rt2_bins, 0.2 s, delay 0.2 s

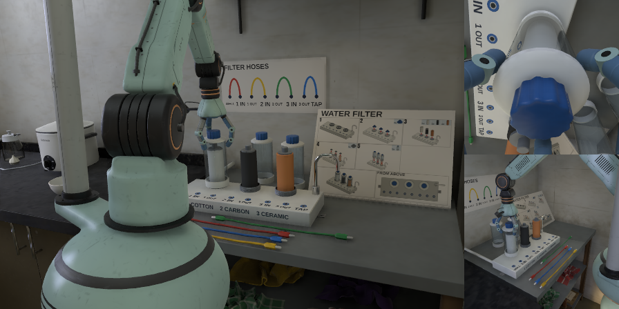R 446 340 193, 0 0 -100, 100 5 0, 72, tips 0 -44 146, 37 22 146, -38 24 146. Base. Camera -372 -605 495, 66 70 -27, 71 -70 -6

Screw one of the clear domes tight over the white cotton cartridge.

0 128 128 128 129 129 49 153 128 128 128 128 128 128 128 128 128 128 128 128
